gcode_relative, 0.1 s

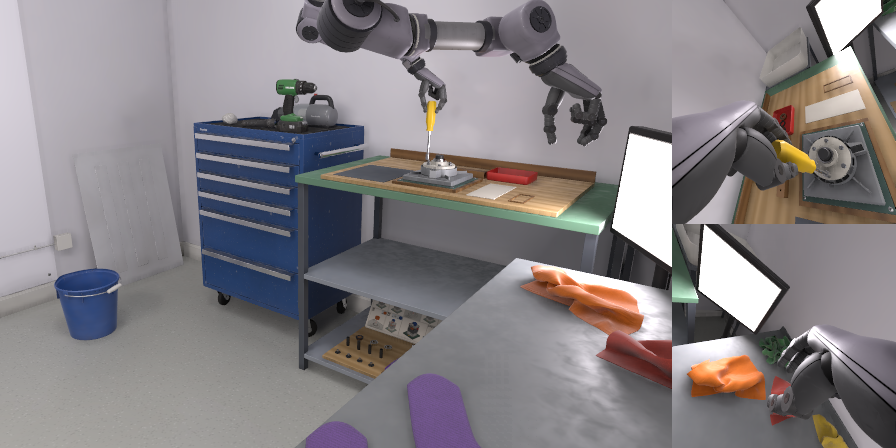R 380 -399 1120, 0 0 -100, 98 -18 0, 41, tips 15 19 124, 23 75 126, 5 75 125, -11 40 66, -27 38 59. L 395 452 1105, 1 7 -100, -96 29 1, 19, tips 15 -28 124, 22 -64 125, 5 -62 125, -12 -43 56, -28 -40 50. Base. Camera -207 -1330 1243, 15 95 -29, 99 -15 1

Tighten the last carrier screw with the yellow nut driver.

T1 G91 G1 X0.0 Y0.0 Z0.0 A0.0 B0.0 C0.0 S41.7
T2 G91 G1 X0.0 Y0.0 Z0.0 A0.1 B0.0 C12.4 S4.9
